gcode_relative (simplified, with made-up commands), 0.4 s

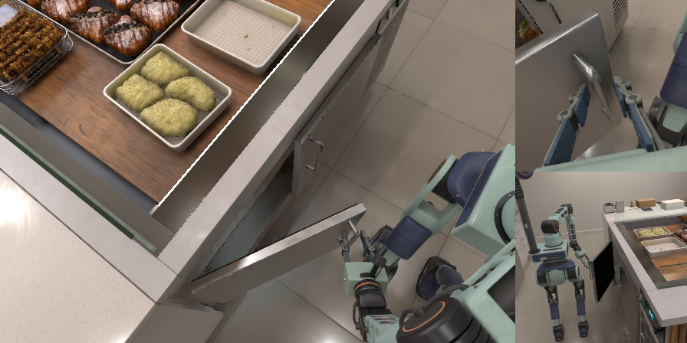R 152 -258 595, -68 -45 -58, -56 83 1, 40. Camera 458 -299 1577, -30 -29 -91, -58 81 -7

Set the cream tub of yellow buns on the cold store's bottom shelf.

G91 G1 X10.3 Y7.0 Z9.3
